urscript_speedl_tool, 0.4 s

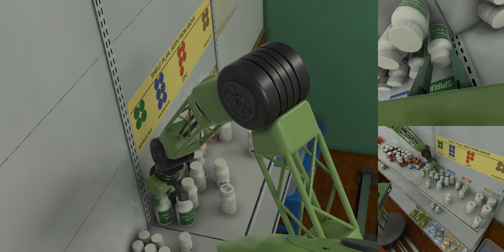R -204 1060 1030, -27 94 21, -62 0 -78, 36. Base. Camera 1145, -7 61 79, 99 11 0

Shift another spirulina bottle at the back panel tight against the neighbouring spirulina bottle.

speedl(in_tool([-0.003, -0.001, -0.008, -0.01, 0.00, -0.03]), a=5)
rq_move(181)
set_base([0.000, 0.000, 0.000])
